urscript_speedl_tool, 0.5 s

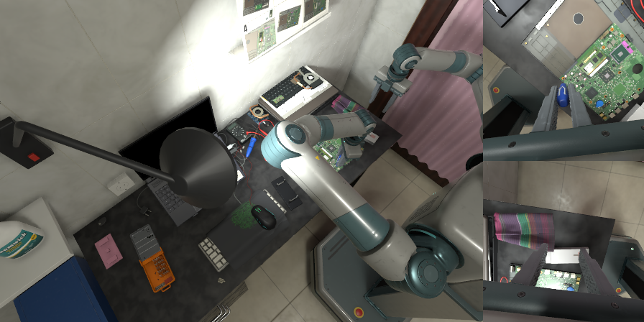R 545 984 785, 0 100 0, 64 0 -77, 60. L 344 1012 531, -1 100 1, -2 -1 100, 19. Base. Camera 1131, -5 88 47, 100 5 0

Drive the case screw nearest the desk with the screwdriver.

speedl(in_tool([0.000, 0.000, 0.000, 0.00, 0.00, 0.00]), a=5) # right
rq_move(135) # right
speedl(in_tool([-0.001, -0.002, 0.000, 0.00, 0.00, 0.00]), a=5) # left
rq_move(255) # left
set_base([0.000, 0.000, 0.000])
